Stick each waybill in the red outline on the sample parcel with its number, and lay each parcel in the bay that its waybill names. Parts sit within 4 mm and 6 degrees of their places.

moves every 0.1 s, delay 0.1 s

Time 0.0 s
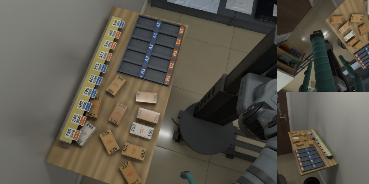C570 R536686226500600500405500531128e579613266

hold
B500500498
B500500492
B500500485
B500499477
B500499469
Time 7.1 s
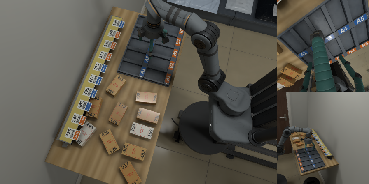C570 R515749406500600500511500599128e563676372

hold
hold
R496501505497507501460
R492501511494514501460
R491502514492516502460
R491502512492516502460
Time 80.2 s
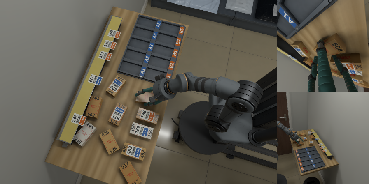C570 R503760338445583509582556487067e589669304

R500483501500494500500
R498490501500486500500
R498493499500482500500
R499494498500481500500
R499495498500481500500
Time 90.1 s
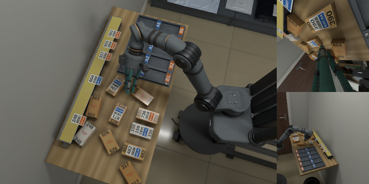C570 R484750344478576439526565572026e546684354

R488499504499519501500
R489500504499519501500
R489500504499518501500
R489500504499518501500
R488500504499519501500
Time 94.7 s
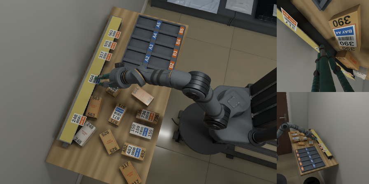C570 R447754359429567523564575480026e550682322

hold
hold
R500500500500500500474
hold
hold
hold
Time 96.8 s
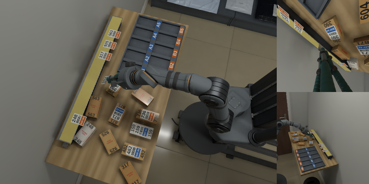C570 R468742352439574528567567468004e567675312

R551505484496510491500
R552505483496510491500
R552505483496510492500
R549506484496509492500
R544509486496508493500
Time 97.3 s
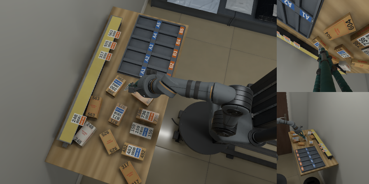C570 R494744343455583531568555452004e583671303

R531514489497505495500
R518517492498503497500
R510517493
R508514493
R506507495
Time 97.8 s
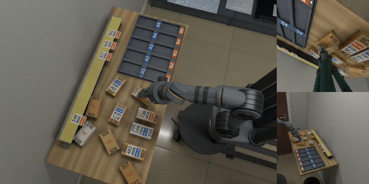C570 R505751338460586531568550447004e588670300

hold
hold
hold
hold
hold
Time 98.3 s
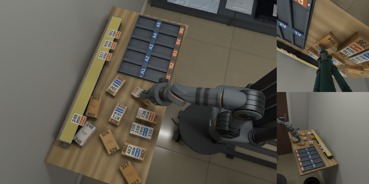C570 R505752338460586531568550447004e589670300

hold
R500501501
R499501501
hold
hold
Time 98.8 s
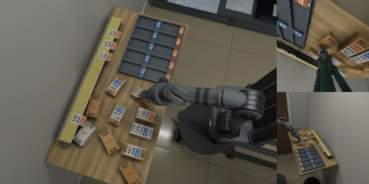C570 R505752338460586531568550447004e588670300

hold
R502504500499499498500
R503508500497498495500
R502509500496497494500
R501508500495498494500
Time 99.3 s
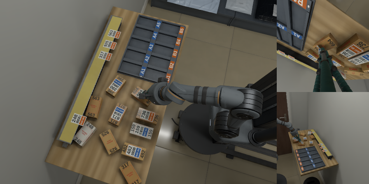C570 R506755338465590527572544447004e586670301

R502507499496499495500
R502507498497499496500
R501508499498500497500
R501508500499500498500
R500509500501500497500
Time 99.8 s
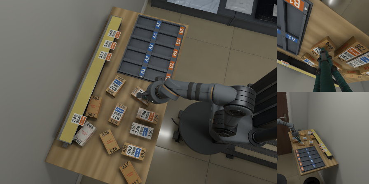C570 R507759338471593522576536446004e581671304

R500508499504500497500
R499505499
R500504499501500499500
hold
hold
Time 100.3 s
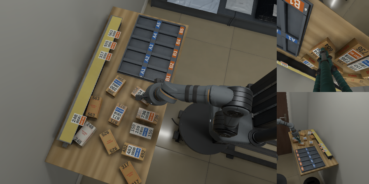C570 R507760338473593525576537447004e580672303

R500503499500500499512
hold
hold
hold
hold
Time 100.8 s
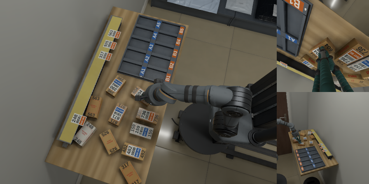C570 R506760337474593526577536447016e579672303

hold
R500502500499500500500
R501502500495500503500
R501502501491500506500
R501502501493500505500
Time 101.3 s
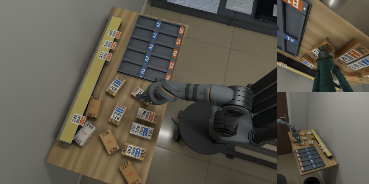C570 R507760338469593519575536445017e581671304

hold
hold
hold
R500503500500500500512
hold
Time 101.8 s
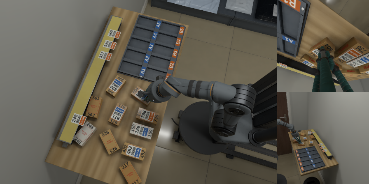C570 R507760338468593518574536444017e582671305

hold
hold
hold
hold
R501500498502500498500
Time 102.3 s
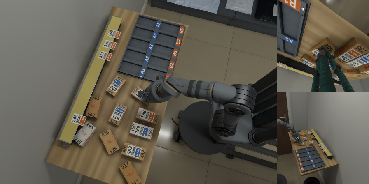C570 R507760338468593518574536444028e582671304

R503496497504500497500
R507493494506500502500
R509491494508500508500
R508494495505500507500
hold
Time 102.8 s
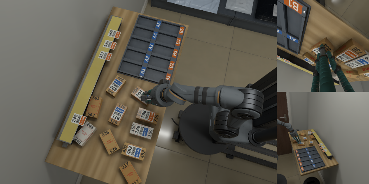C570 R510757335463589527572546448029e590670300

hold
hold
hold
hold
hold
